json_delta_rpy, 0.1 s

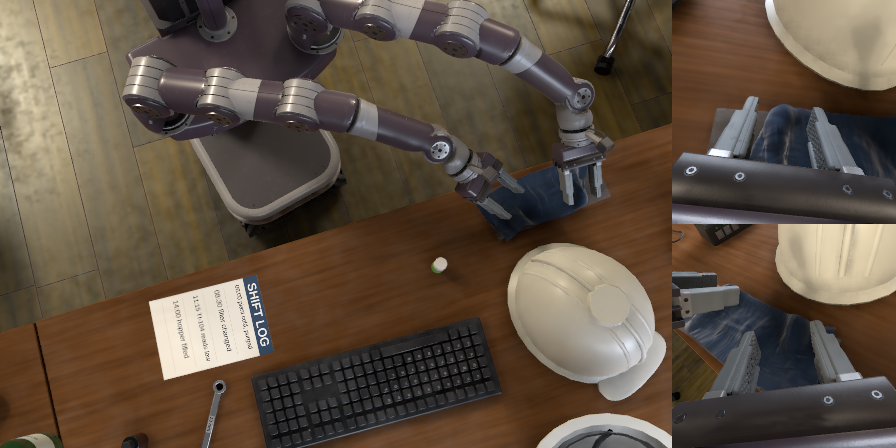R 617 345 64, 74 46 -50, 52 -85 -1, 54. L 679 499 37, 80 -20 -57, -24 -97 0, 52. Camera 724 -134 1418, -18 10 -98, 50 87 -1

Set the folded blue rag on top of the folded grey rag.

{"left": {"position": {"x": 0.8, "y": -0.3, "z": -1.8}}}
